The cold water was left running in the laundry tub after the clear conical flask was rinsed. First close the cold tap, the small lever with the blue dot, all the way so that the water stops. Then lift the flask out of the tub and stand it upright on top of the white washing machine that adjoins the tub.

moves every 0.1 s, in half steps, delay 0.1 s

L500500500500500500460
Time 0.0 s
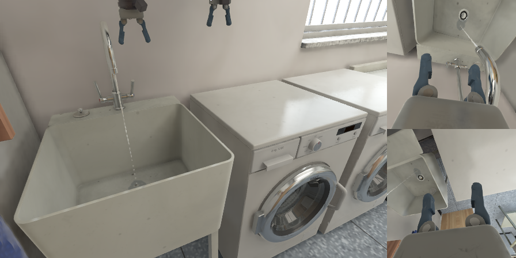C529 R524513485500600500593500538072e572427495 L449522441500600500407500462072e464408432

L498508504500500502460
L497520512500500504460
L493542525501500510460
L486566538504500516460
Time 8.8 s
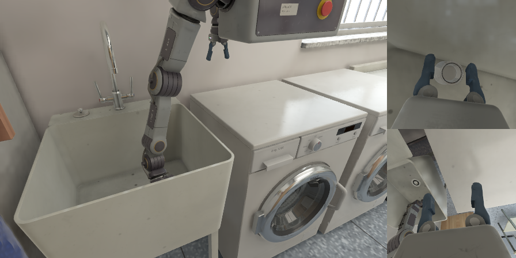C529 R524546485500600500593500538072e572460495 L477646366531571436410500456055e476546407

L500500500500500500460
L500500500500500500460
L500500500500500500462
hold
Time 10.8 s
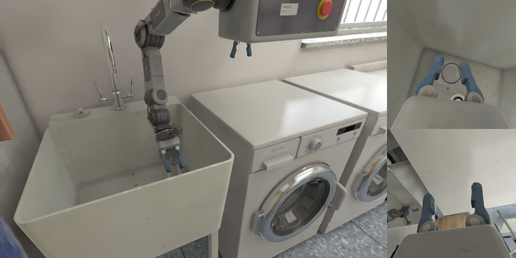C529 R554545497500600500593500538072e601457504 L482608390531571437410500456029e461512447

R595500537 L510376573
R593500538 L510376573
R591500536 L513376575
R580500531 L517378575498500500500
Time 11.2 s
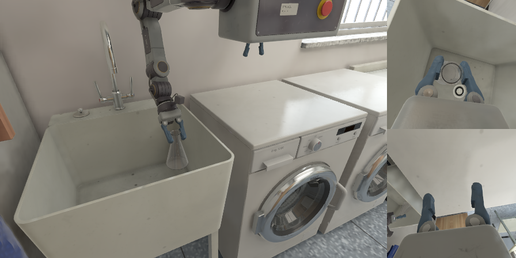C529 R568545503500600500593500538072e613457503 L484590400531571437410500456029e461495453

R563500525 L521380576
R540500516 L531384577
L541390580
L560404584
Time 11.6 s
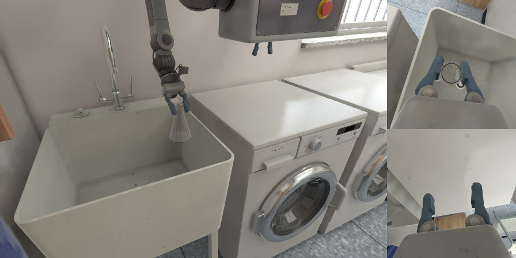C529 R578546507500600500593500538072e624458501 L488571413531571437410500456029e465472456

L578418584
L596438582
L610456578
L621476573
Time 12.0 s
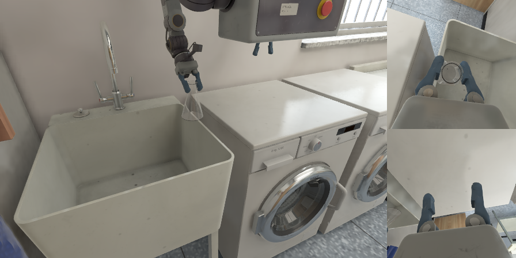C529 R578546507500600500593500538072e624458501 L503557428530571437410499456029e476456455

L629492568
L634506563
L636516561
L637524557
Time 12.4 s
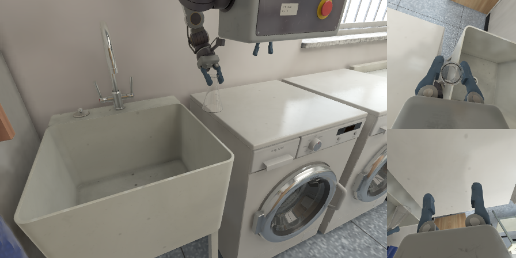C529 R578546507500600500593500538072e624457501 L523557438530571436410499457029e485459460

L637528555
L637534551
L630536545
L607534536e555564520
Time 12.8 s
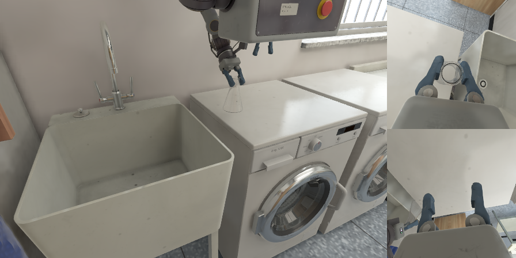C529 R578546507500600500593500538072e624457501 L544562446530571436410499457029e496470466

L577528525e532554512
L546518515
hold
hold
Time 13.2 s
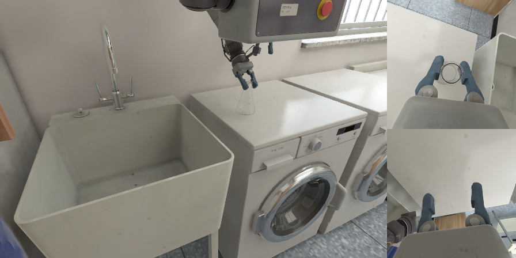C529 R578546507500600500593500538072e625458501 L554566449531571436410500456029e501477468

hold
hold
L500510500
L500522500e500526502
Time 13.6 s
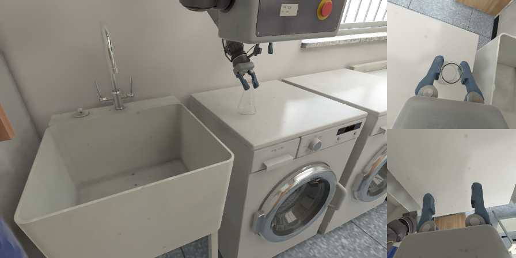C529 R578545507500600500593500538072e625458501 L554566450531571437410500456029e501477468

L500532500e498532504
L500532500e498532504
L500524500
hold
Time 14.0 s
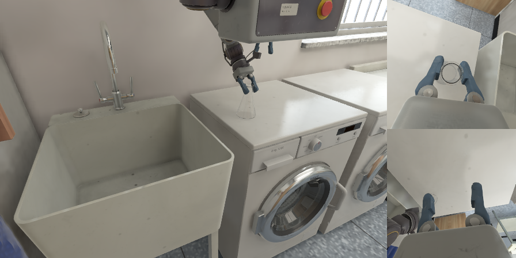C529 R578545507500600500593500538072e625458501 L554570450531570436410500456029e501481468

hold
hold
hold
L500508498500500502530
